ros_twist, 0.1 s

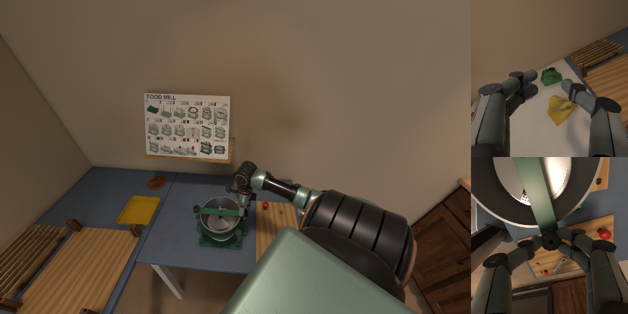R 378 -424 208, -1 0 -100, 38 -92 0, 19, tips 0 -18 144, 12 18 146, -12 18 146. L 508 366 364, 84 43 -34, 29 -87 -39, 32, tips 0 25 145, 12 -24 147, -12 -24 147. Base. Head -48 40. Camera 109 -65 896, 51 -57 -64, -75 -66 0

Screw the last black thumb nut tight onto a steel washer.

right_twist: {linear: {x: 0.000, y: 0.000, z: 0.000}, angular: {x: -0.01, y: 0.00, z: -2.19}}
right_gripper: {position: 0.004}
right_thumb: {thumb_x: 0.000, thumb_y: -0.009, thumb_z: 0.005}
right_index: {index_x: 0.000, index_y: 0.009, index_z: 0.005}
right_middle: {middle_x: 0.000, middle_y: 0.010, middle_z: 0.000}
left_twist: {linear: {x: 0.000, y: 0.000, z: 0.000}, angular: {x: 0.00, y: 0.00, z: 0.00}}
left_gripper: {position: 0.033}
left_thumb: {thumb_x: 0.000, thumb_y: 0.000, thumb_z: 0.000}
left_index: {index_x: 0.000, index_y: 0.000, index_z: 0.000}
left_middle: {middle_x: 0.000, middle_y: 0.000, middle_z: 0.000}
cmd_vel: {linear: {x: 0.000, y: 0.000}, angular: {z: 0.00}}
head: {pan: 0.00, tilt: 0.00}
